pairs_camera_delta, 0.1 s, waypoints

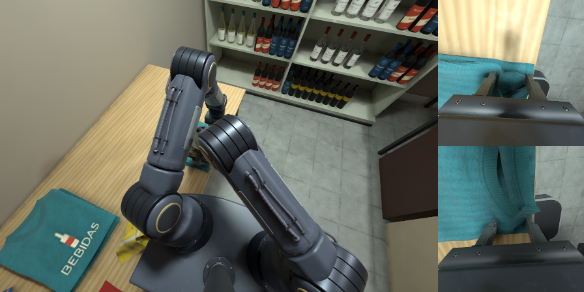R -79 81 840, 0 49 87, 93 32 -17, 57. L -9 -76 928, 0 49 87, 93 31 -17, 58. Base. Head 20 60. Camera 1590, 0 -49 -87

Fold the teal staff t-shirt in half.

R: position x=+4 y=+2 z=+1 rotation rx=-0.3 ry=+0.2 rz=-0.1 grip=+6 | L: position x=+3 y=+3 z=+1 rotation rx=-0.2 ry=+0.2 rz=+0.0 grip=+5 | base forward=+1 left=+0 turn_left=+0.0 | head pan=-0.8 tilt=+0.0
